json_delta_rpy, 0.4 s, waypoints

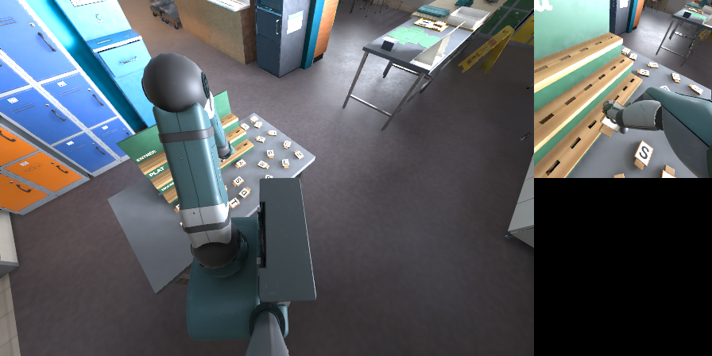R 155 -453 129, 50 -3 -87, -56 -77 -30, 0, tips 58 58 108, 21 42 63, 6 47 118. Base. Head -91 58. Camera -61 103 828, -1 -54 -84, -100 2 0

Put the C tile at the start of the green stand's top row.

{"arm": {"position": {"x": 80.6, "y": 0.4, "z": 37.9}, "rotation": {"roll": -17.0, "pitch": 9.1, "yaw": 21.0}, "thumb": {"thumb_x": -4.6, "thumb_y": 3.8, "thumb_z": -1.0}, "index": {"index_x": 0.0, "index_y": 0.0, "index_z": -0.1}, "middle": {"middle_x": 0.2, "middle_y": 0.0, "middle_z": 0.1}}, "head": {"pan": 0.1, "tilt": 0.0}}
